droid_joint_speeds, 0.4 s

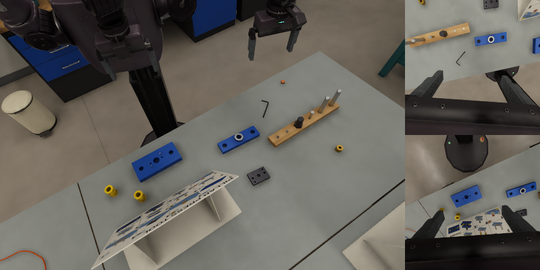R joints 159 9 -108 112 -50 60 -155, 305 48 416, 0 0 -100, 0 100 0, 110. L joints 18 140 -12 115 -77 47 107, 320 453 391, 0 0 -100, 0 -100 0, 110. Torso joints 820. Base. Camera 843 168 856, -53 4 -85, 22 97 -9

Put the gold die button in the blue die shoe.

[-0.02, -0.05, -0.03, -0.05, 0.01, 0.01, -0.03, 0.00, -0.07, -0.01, 0.00, -0.05, 0.02, -0.01, -0.02, 0.00, 0.000, 0.048, 0.028, 0.005]
